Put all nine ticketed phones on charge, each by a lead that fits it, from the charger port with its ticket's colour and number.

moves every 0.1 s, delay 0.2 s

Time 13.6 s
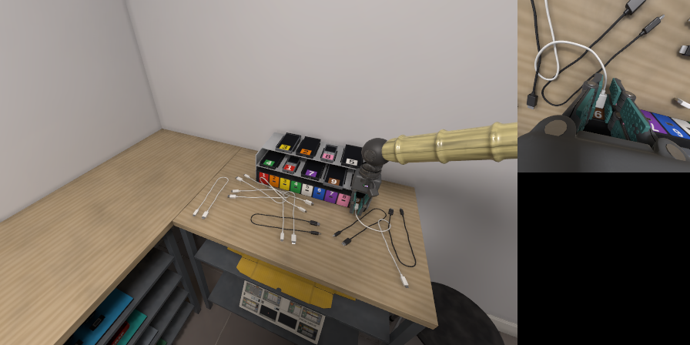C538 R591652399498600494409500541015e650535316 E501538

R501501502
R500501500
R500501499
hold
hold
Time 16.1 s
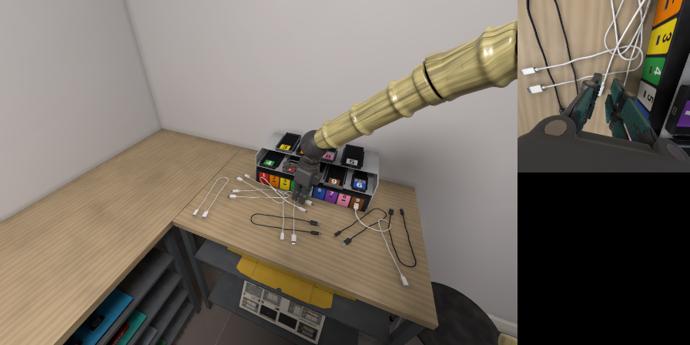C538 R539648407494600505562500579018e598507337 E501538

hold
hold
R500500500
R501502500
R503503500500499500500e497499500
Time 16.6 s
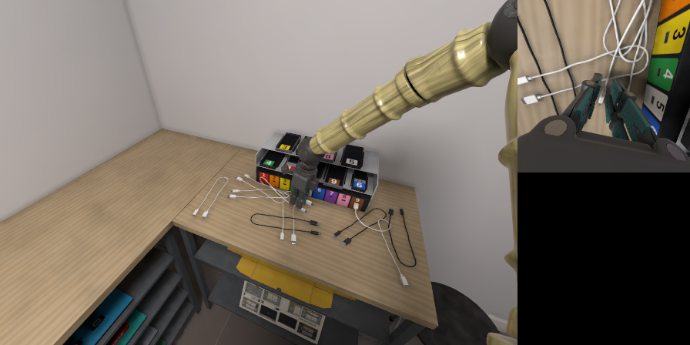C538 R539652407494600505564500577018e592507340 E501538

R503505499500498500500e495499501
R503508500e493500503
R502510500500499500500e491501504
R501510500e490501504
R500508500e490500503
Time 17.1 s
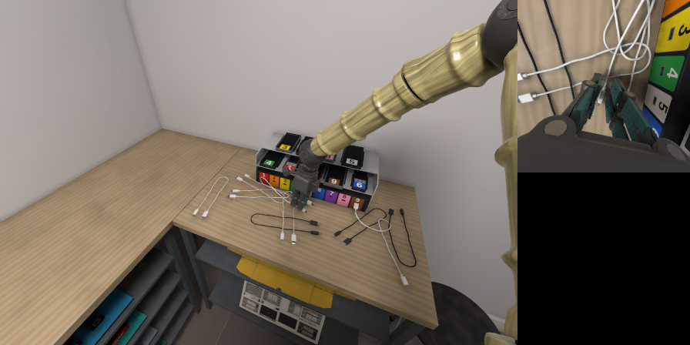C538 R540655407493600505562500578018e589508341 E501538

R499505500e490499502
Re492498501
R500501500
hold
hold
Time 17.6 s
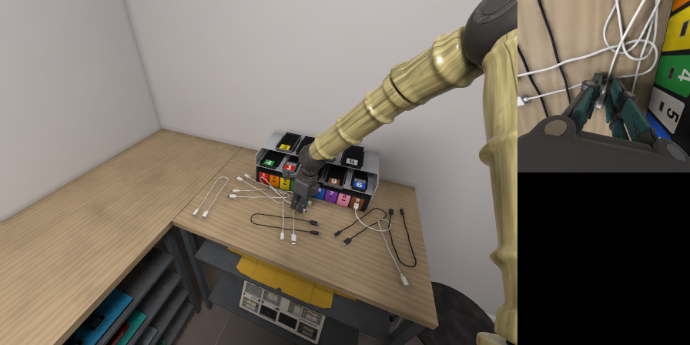C538 R540658407493600505562500579018e585507342 E501538

hold
R500500500500500500482
hold
hold
hold
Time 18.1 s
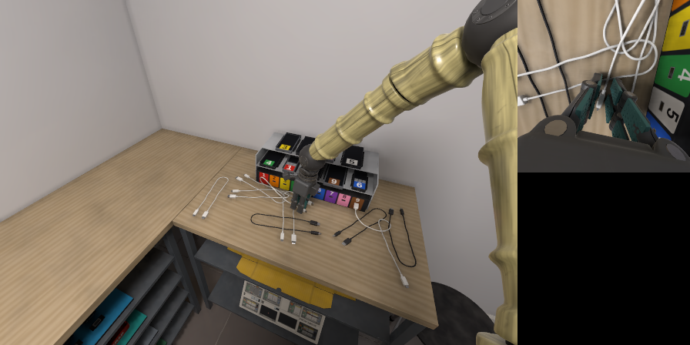C538 R540659407493600505562500579018e585507342 E501538

hold
hold
Re492496499
Re479491499
R499500499e471489499
Re469489499
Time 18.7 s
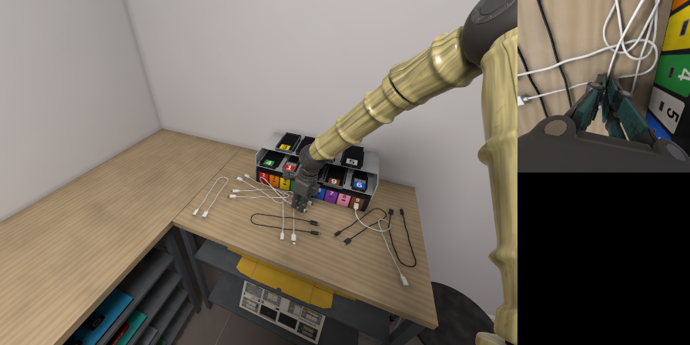C538 R540659407493600505562500579007e584507342 E501538

Re469491499
Re470493499
Re471494499
Re472495499
Re473496499
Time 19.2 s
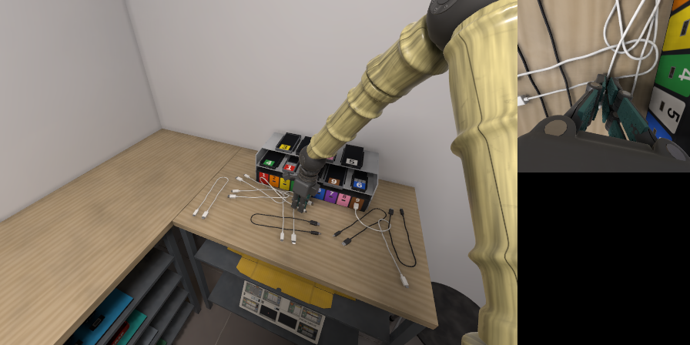C538 R541659407493600505562500579007e565501341 E501538

Re473497498
Re472498498
Re472499498
Re472500498
R500501500e472501498
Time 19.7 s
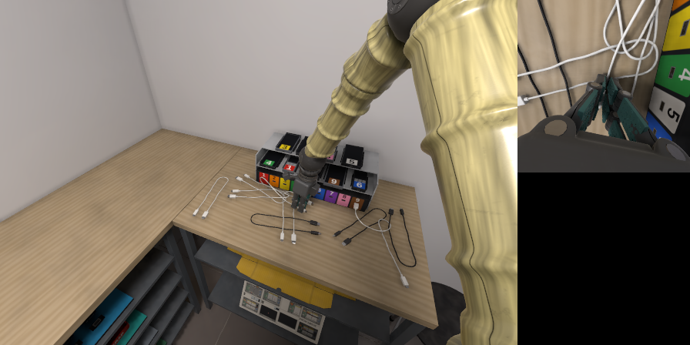C538 R541658407493600505562500579007e550500340 E501538

Re471502498
Re470502498
R501495499502498498500e472497494
R504484497506496495500e476486484
R508479493512494491500e479479477
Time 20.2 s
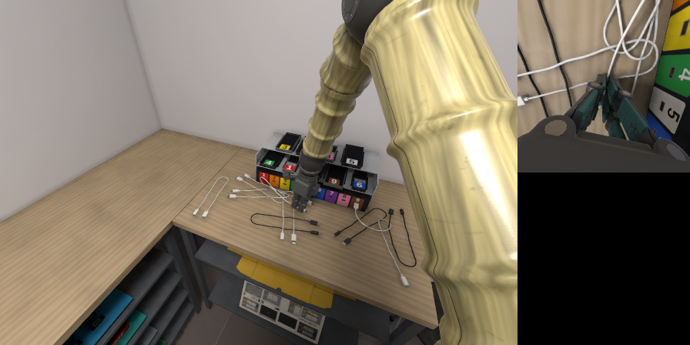C538 R541658407493600505562500579007e536500339 E501538

R513486490518491486500
R516496488523489484500
R517502488525489484500
R517502489525490486500
R517503489525490487500
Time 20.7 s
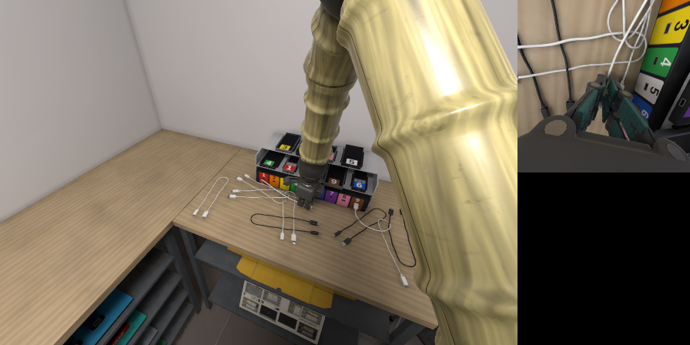C538 R547652403511593535545463581007e528492329 E501538

R516504489525490488500
R516504490525490490500
R517505489525491492500
R517507489522492494500e515538533
R517509491517493496500e528537531
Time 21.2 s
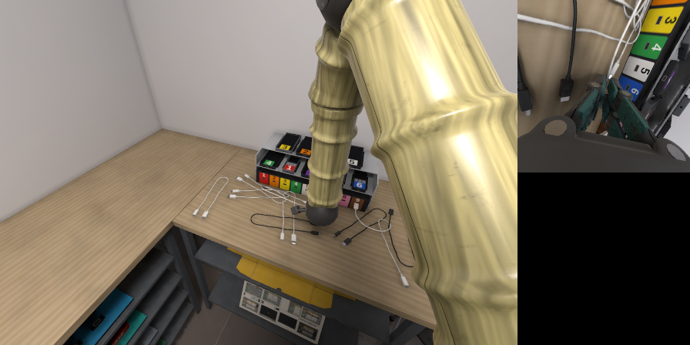C538 R555653398519567572521426564007e531497335 E501538

R514509494511496497500e530528523
hold
R501501499502500500500
hold
hold
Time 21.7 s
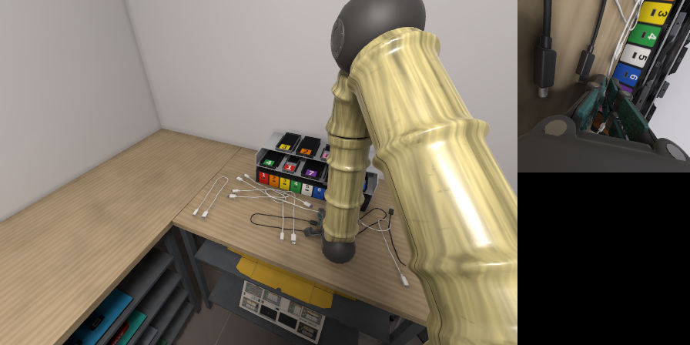C538 R562656394516544588509410543007e540512348 E501538

hold
R500501500500500500510
R499500500500500500509
hold
hold
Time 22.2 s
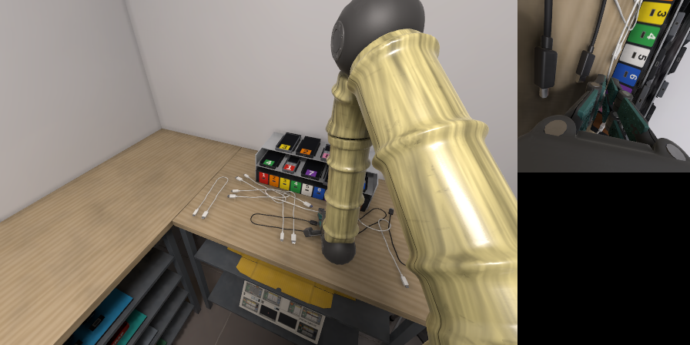C538 R563657394516544589509410543008e541512348 E501538

R500499498
R499498495
R498495492
R498493490
R499492492494500501500e514479488
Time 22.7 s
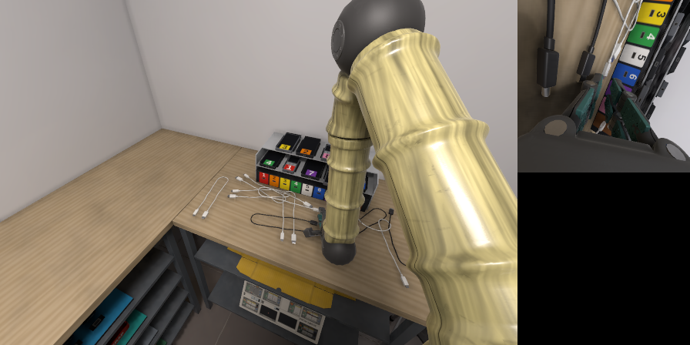C538 R562656392516544589509410543017e541511348 E501538

R500491498483500503500e525459474
R502491501475500505500e524450464
R501492503473499506500e519455464
R500494506473500506500e517466470
R501496508472500505500e514476477
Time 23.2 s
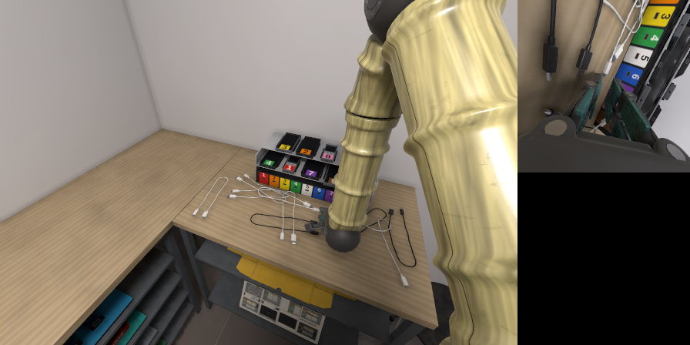C538 R562653390513562577513422561017e548497338 E501538

R501498507472500505500e511485486
R501499507472500506500
R501500509471500506500
R502501508472500506500e507511510
R501501507476500505500e509515514
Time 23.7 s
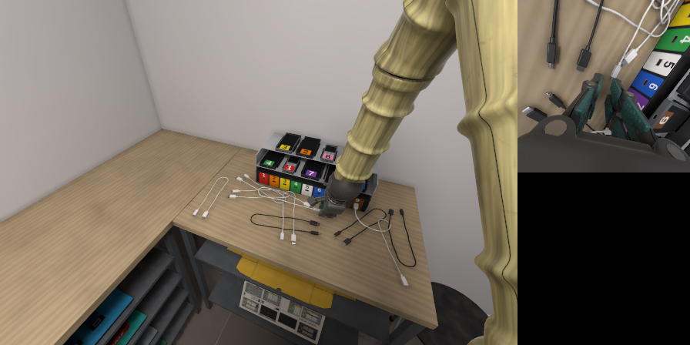C538 R562651394505593537519463591017e555486328 E501538

R502501505482500503500
hold
hold
R499500499500500500500
hold
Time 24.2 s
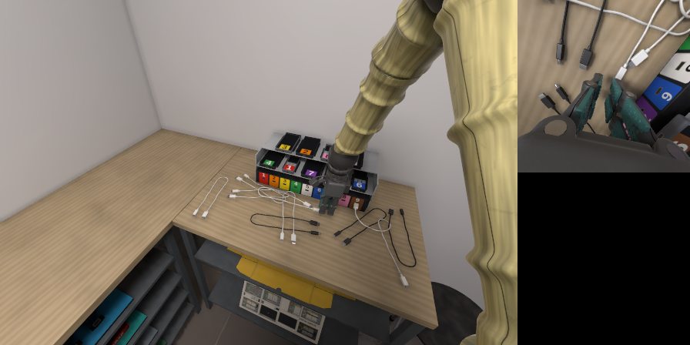C538 R563651397497600501521500598017e557492333 E501538

hold
hold
R494486504500500500508
R487475511500503501500
R474478524501515502500
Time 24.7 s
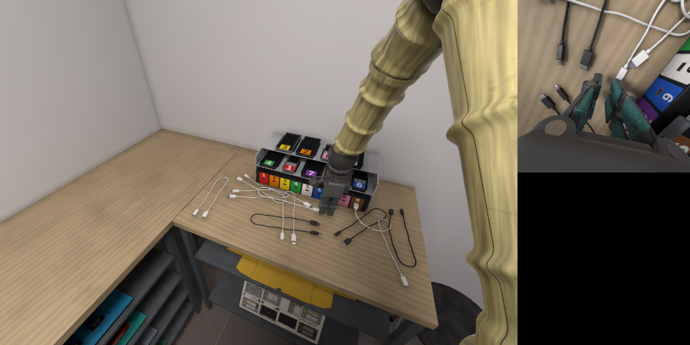C538 R563651397497600500521500598017e556491333 E501538

R463491535501528503500
R462505537501533503500
R470515530502530503500
R484521515502519502500e487519514
R496523504501508501500
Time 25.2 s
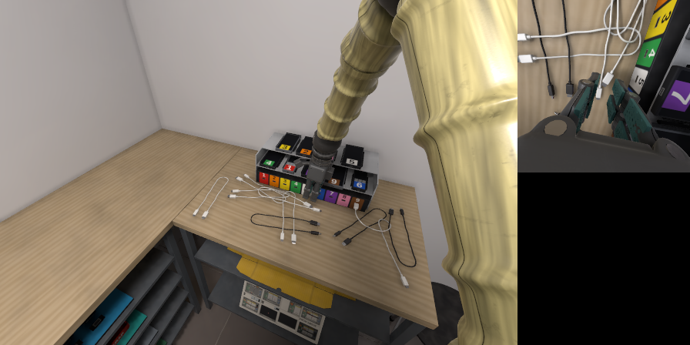C538 R549644410494600503552500585025e543493334 E501538

R501515500
R500506500
hold
hold
hold
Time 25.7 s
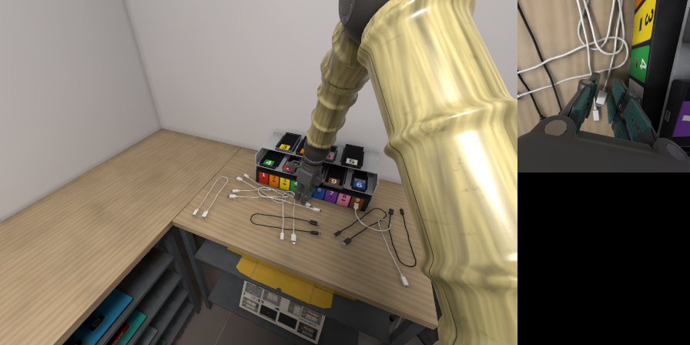C538 R545653415493600505567500575025e539500339 E501538

hold
R502501500
R503504500
R504509500500501500500
R503512500
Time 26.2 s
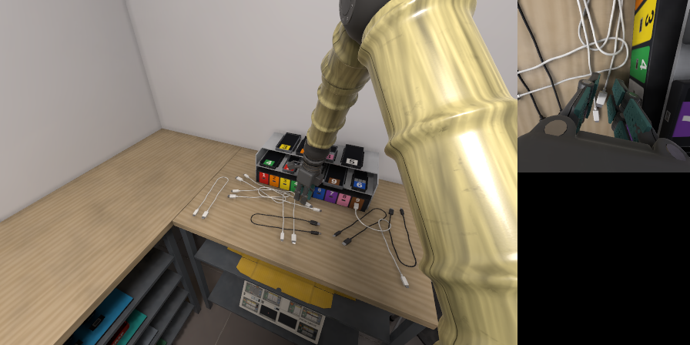C538 R546653415493600506567500575025e540500340 E501538

R501512500
R500510500
R500507500
R500509500
hold
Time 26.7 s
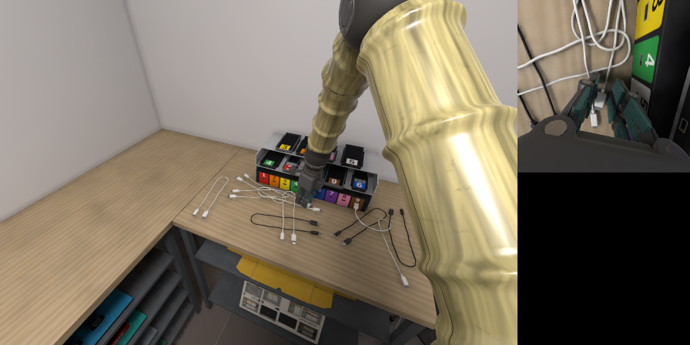C538 R547658415493600506567500574025e540503342 E501538

hold
R500505501501500500475
R500503501
R501503501
R501502501
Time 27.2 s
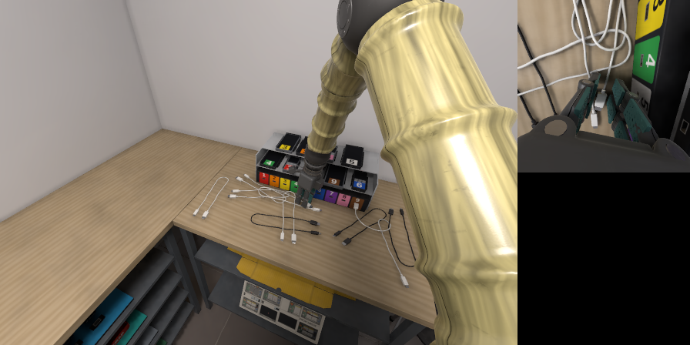C538 R546658415493600505567501574015e540504343 E501538

hold
hold
hold
hold
R501486501501497500500
R500472500501491500500
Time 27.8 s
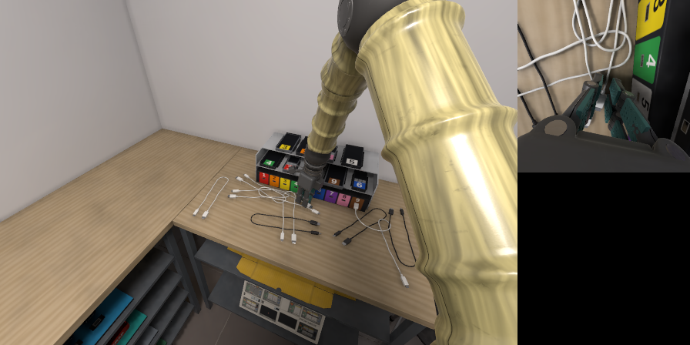C538 R546658415493600505568501574015e540503342 E501538

R496472497500476499500
R493482494500461499500
R493491494499454499500
R493494494499453499500e529496499
R492495493500453499500
